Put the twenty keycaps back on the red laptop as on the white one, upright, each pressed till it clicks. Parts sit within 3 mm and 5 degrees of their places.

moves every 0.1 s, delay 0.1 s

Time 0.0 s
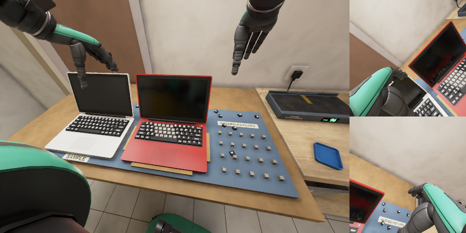C544 R543535343500600499539501592096t515488623i521606624m504606625r487607622l472604602e592516263 L440538340500600500460500408096t515512623i521394624m504394625r487393622l472396602e381544277 E523537

hold
Lm500502500
Li498500500m500519499r500511501l500502501
Li496500500m500544485r500542494l502524507
Li495500500m502556462r502564467l506554496
Lm502542456r503552448l507562468
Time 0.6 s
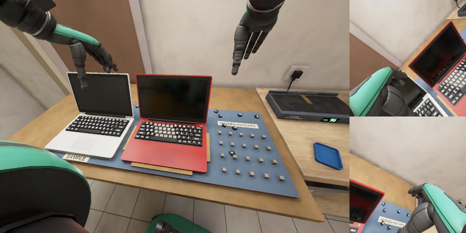C544 R543535343500600499539501592096t515488623i521606624m504606625r487607622l472604602e592516263 L440538340500600500461500408092t515512623i519394624m504415623r487408622l472402605e381544277 E523537

Li498500500m502519468r502525453l504539454
Ll501512464
Lm500502493l500500483
Lm500500495r500499497
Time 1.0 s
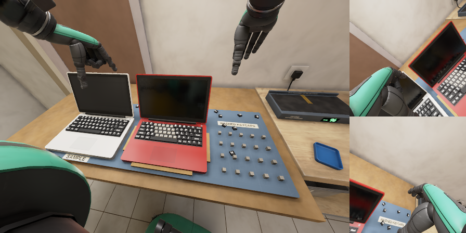C544 R543535343500600499539501592096t515488623i521606624m504606625r487607622l472604602e592516263 L440538340500600500461500408072t515512623i516395624m506456579r490460568l478461564e381544277 E523537

Rm500498500 Lr500500498
Ri498500500m500481499r500489501l500498501 Lr500500499l501500498
Ri496500500m500456485r500458494l502476507
Ri495500500m502444462r502436467l506446496
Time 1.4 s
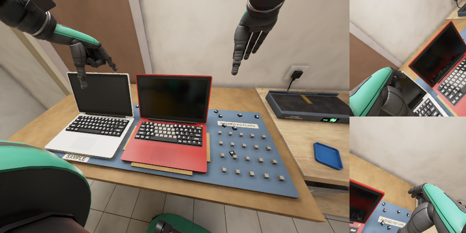C544 R543535343500600499539501592096t515488623i520606624m504595625r487600622l472603603e592516263 L440538340500600500461500408072t515512623i516395624m506456574r490460566l478462560e381544277 E523537

Rm502457456r503448447l507438468
Ri498500500m502481468r502475456l504461454
Rl502488462
Rm500499494
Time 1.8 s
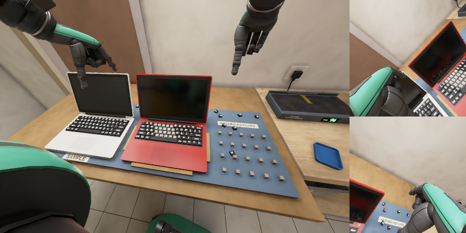C544 R543535343500600499539501592071t515488623i516604624m506544580r490540572l478538570e592516263 L440538340500600500461500408072t515512623i516395624m506456574r490460566l479461560e381544277 E523537

Rm500500495r500501495l501500494
R500497499l500500498 L500498499
R500492499e497502502 L499493499e501496501
R499486499e495500502 L499486499e501490501
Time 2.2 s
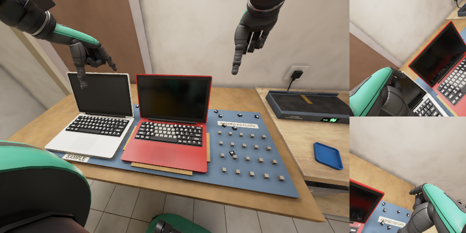C544 R544535342500600499539501592072t515488623i516605624m506544575r490540567l479539560e592516263 L440538340500600500460500408072t515512623i516395624m506456574r490460566l479461560e381544277 E523537

R499480499501500500500e494493501 L499479499501500500500e501483500
R500476498e493488500 L500476498e500478500
R500471499e491486500 L500471499e500474501
R500473500e491484500 L500472500e500473500
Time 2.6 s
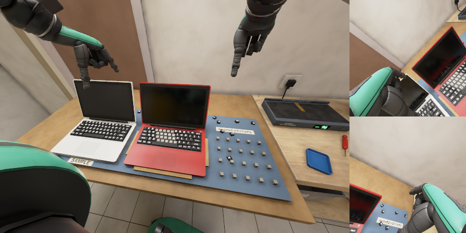C542 R545535345500600500539500592072t515488623i516605624m506544574r490540567l478539560e590521266 L441538342501600500460500408072t515512623i516395624m506456574r490460566l479461560e382545281 E523537

R500475501e492482499 L500474500e499473498
R501479500e495483498 L500479500e499477497
R500479499e495483498 L500479500e499478497
R500479500e495482498 L500478500e499477497
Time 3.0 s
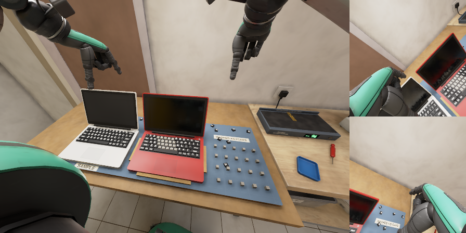C540 R546535349500600500539500592072t515488623i516605624m506544574r490540567l478539560e589526270 L443538346501600500460500408072t515512623i516395624m506456574r490460566l479461560e384546284 E523537

R500478500e494481498 L500477500e499475497
R500476500e494481499 L500476500e499474498
R500478500e494482499 L500478500e499477498
R500480501e495483499 L500479500e500478499
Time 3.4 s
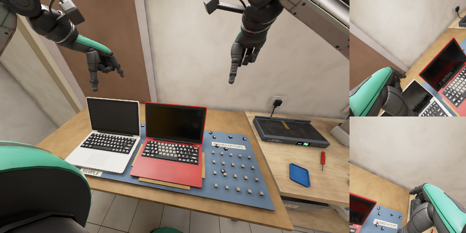C539 R548536351500600500540500592072t515488623i516605624m506544574r490540567l478539560e588529272 L445539349500600500460500408072t515512623i516395624m506456574r490460566l479461560e384546286 E523537

R501480501e495483499 L500480501e500479499
R500479500e495483500 L500478501500499500500e500478499
R500478500e494482500 L500478500e500477499
R500477500e494482500 L500477500e500477500
